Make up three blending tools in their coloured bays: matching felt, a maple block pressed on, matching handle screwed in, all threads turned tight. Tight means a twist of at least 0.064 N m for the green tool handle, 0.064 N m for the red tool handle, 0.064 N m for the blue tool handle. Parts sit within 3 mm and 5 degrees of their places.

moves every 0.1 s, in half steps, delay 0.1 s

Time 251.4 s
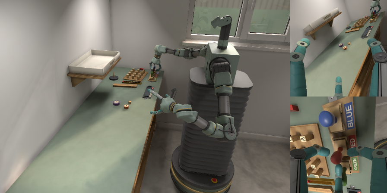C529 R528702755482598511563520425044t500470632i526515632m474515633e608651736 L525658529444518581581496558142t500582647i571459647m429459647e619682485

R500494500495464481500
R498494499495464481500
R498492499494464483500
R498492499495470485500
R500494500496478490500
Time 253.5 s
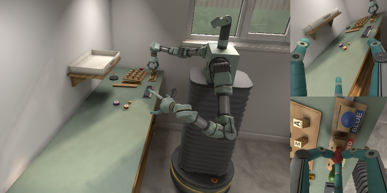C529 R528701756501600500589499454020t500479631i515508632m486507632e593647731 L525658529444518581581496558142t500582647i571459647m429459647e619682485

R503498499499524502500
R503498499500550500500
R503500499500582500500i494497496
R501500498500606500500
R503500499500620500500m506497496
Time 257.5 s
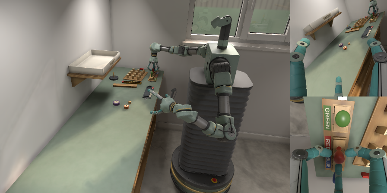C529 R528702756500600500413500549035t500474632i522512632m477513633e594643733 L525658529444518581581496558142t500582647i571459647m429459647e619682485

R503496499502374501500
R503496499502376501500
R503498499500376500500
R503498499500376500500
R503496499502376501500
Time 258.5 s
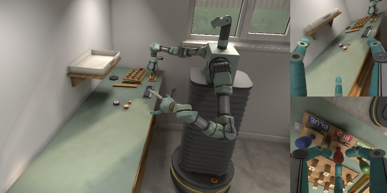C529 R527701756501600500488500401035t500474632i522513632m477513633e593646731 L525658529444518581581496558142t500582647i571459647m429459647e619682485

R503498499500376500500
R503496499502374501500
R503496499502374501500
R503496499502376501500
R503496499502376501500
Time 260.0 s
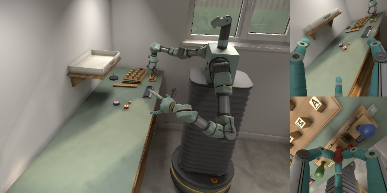C529 R528701756500600500600500505020t500480632i515508632m485508632e593648730 L525658529444518581581496558142t500582647i571459647m429459647e619682485

R503498499500522500500t500506497i493496495m507496495
R503500499500546500500
R503500499500580500500
R503500499500606500500
R502500501498622499500
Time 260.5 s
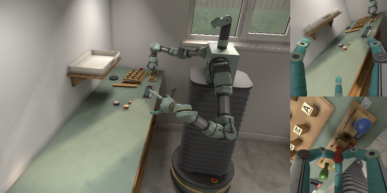C529 R528701756500600501598500479019t500481632i515508631m486509631e593648731 L525658529444518581581496558142t500582647i571459647m429459647e619682485

R502502501498628499500
R502502501498630499500
R502502501500630500500
R502502501500628500500
R504502502498628499500
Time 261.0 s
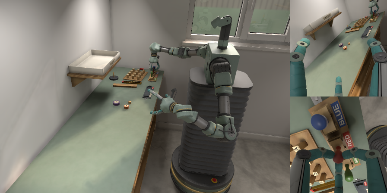C529 R527702755500600500537500407019t500481631i515509631m486509631e593647731 L525658529444517581581496558142t500582647i571459647m429459647e619682485

R504502502498630499500
R504502502498630499500
R504502502498630499500
R504500500498628499500
R504500500498628499500
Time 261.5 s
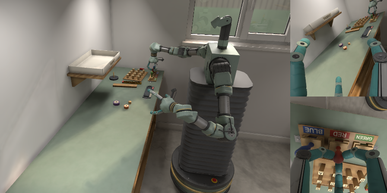C529 R527702755500600500440500420019t500481631i515509631m486509631e593646731 L525658529444517581581496558142t500582647i571459647m429459647e619682485

R504502500498628499500
R504502500498630499500
R504502500498630499500
R503502499498630499500
R503502499498628499500
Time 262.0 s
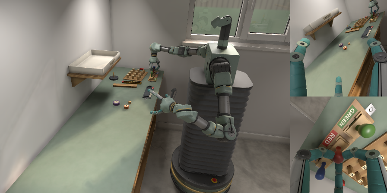C529 R527702756500600500400500509019t500481631i515509631m486509631e594645732 L525658529444518581581496558142t500582647i571459647m429459647e619682485

R503502499498628499500
R503500499498628499500
R503500499498630499500
R503500499498630499500
R503500497498630499500
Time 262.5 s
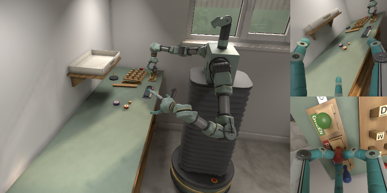C529 R527702756500600500455500589019t500481631i515509631m486509631e594643733 L525658529444518581581496558142t500582647i571459647m429459647e619682485

R503500497498628499500
R503500497500628500500
R501500498500624500500t500503498i494497497m504496497
R501500498500588500500t500501499i498499499m502498499
R501500498500540500500t500499500i501500500m500501500
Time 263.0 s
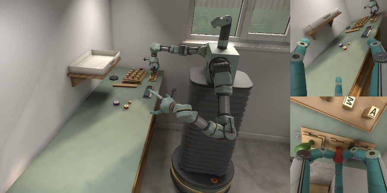C529 R528702756500600500552500586019t500481631i515509631m486509631e595642733 L525658529444518581581496558142t500582647i571459647m429459647e619682485

R503500499500474500500t500498500i502501500m499501500
R503500499500420500500t500497500i503502500m497502500
R503498499499386502500t500496500i504502500m496502500
R501496498501376503500t500496501i505503501m494503501
R501496498501376503500t500497501
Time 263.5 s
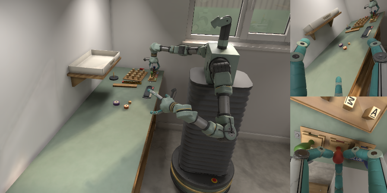C529 R528702756500600500533500595026t500477631i518510631m483511631e594642733 L525658529444518581581496558142t500582647i571459647m429459647e619682485

R503496499502376501500
R503496499502376501500
R503496499502376501500
R503498499502376501500
R503498499502376501500
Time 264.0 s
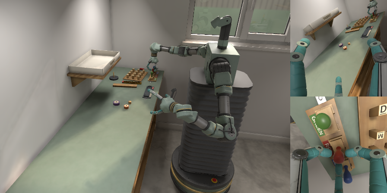C529 R527702756500600500440500580034t500474632i522513632m478513632e594644733 L525658529444518581581496558142t500582647i571459647m429459647e619682485

R503496499502374501500
R503496499502374501500
R503496499502376501500
R503496499502376501500
R503496499502376501500
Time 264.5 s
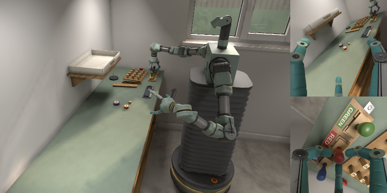C529 R528702756500600500400500494035t500474632i522513632m478513632e594645732 L525658529444518581581496558142t500582647i571459647m429459647e619682485

R501496498502376501500
R501496498502376501500
R503498499502376501500
R503498499502376501500
R503498499502376501500
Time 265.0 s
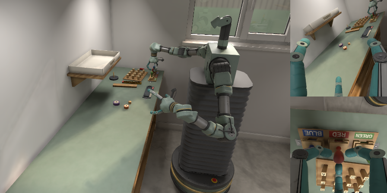C529 R527702756500600500449500414035t500474632i522513632m478513632e594646731 L525658529444518581581496558142t500582647i571459647m429459647e619682485

R503496499502376501500
R503496499502376501500
R503496499502374501500
R503496499502374501500
R503496499502376501500
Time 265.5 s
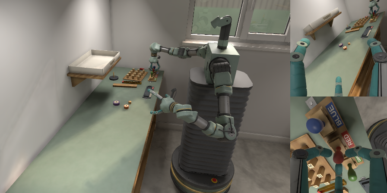C529 R527702756500600500544500410035t500474632i522513632m478513632e593647731 L525658529444518581581496558142t500582647i571459647m429459647e619682485

R503496499502376501500
R503496499500376500500
R503496499500380500500t500504500i497499500m502498500
R503496499500414500500t500512500i490494500m509494500
R503498499502456501500t500502499i498499499m502499499
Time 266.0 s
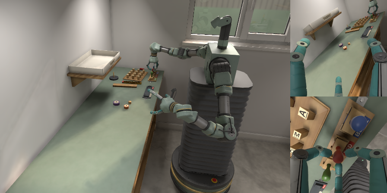C529 R528701756500600500599500486033t500475632i522513632m479513632e593648730 L525658529444518581581496558142t500582647i571459647m429459647e619682485

Rt500500501i499499500m501499500
Rt500498500i499499500m501499500
R503496499t500503499i495497498m505497498
Rt500505497i492495496m508496496
Rt500500501i500500501m500500501
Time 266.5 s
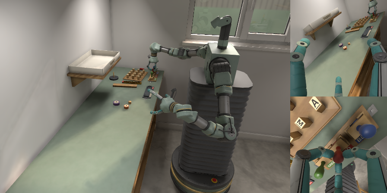C529 R528701756500600501600500505022t500480632i516509632m483509632e593649730 L525658529444518581581496558142t500582647i571459647m429459647e619682485

Rt500501499i498499499m502499499
Rt500504498i495498497m505497497
R503498499500514500500t500506496i492496495m508496495
R503498499500538500500t500505497
R503500499498570499500m507496496
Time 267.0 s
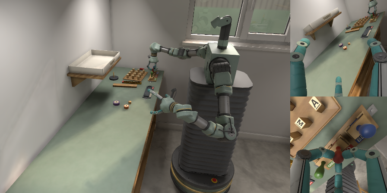C529 R528701756500600501600500503020t500481632i515509632m485509632e593648730 L525658529444518581581496558142t500582647i571459647m429459647e619682485

R501500498498600499500
R501500498498618499500
R503500499500626500500
R503502499500628500500
R503502499500630500500
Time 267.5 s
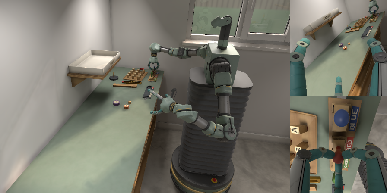C529 R528702756500600500575500434019t500481631i515508631m485509631e593648730 L525658529444518581581496558142t500582647i571459647m429459647e619682485

R503500499498630499500
R502500501498630499500
R502500501498628499500
R502500501498628499500
R504500502498628499500
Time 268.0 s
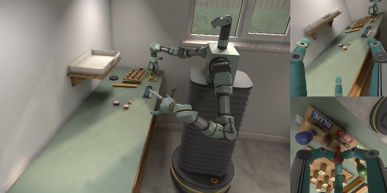C529 R527702755500600500483500401019t500481631i515508631m485509631e593647731 L525658529444518581581496558142t500582647i571459647m429459647e619682485

R504500502498630499500
R504500502498630499500
R504500500499630497500
R504500500499630497500
R504500500498630499500
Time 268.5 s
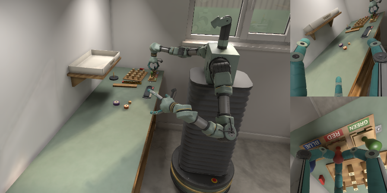C529 R527702755500600500407500462019t500481631i515508631m485509631e593646731 L525658529444518581581496558142t500582647i571459647m429459647e619682485

R504500500500628500500
R504500500498628499500
R503500499498628499500
R503500499498630499500
R503500499498630499500
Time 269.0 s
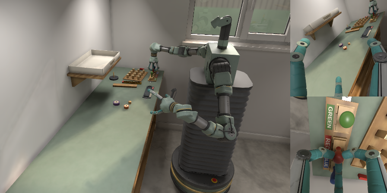C529 R527702756500600500419500559019t500481631i515508631m485509631e594645732 L525658529444518581581496558142t500582647i571459647m429459647e619682485

R503500499498630499500
R503500499498628499500
R503500499498628499500
R503500499498628499500
R503500499498630499500t500504498i493497496m506495496
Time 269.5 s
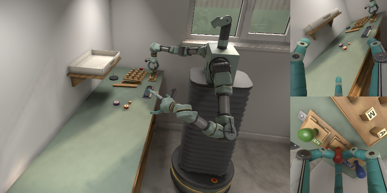C529 R527702756500600500508500600019t500481631i515508631m485509631e594643733 L525658529444518581581496558142t500582647i571459647m429459647e619682485

R503500499500602500500t500502499i497499498m503498498e499490502
R503500499500558500500t500499500i500500501m501500500
R503500499500492500500t500498500i501501500m499501500
R503500499500430500500t500497500i502501500m497501500
R503498499502390501500t500496500i503502500m496502500
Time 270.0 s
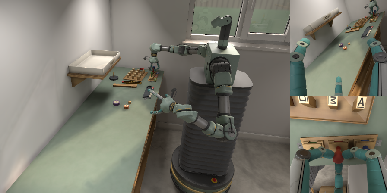C529 R528702756500600500565500576022t500480632i516509632m484509631e594641733 L525658529444517581581496558142t500582647i571459647m429459647e619682485

R503496499502374501500t500495500i506503500m495503500
R503496499502370501500t500497501m496503501
R503496499500370500500t500498501i503502501m497502501
R503496499500370500500
R501496498502372501500
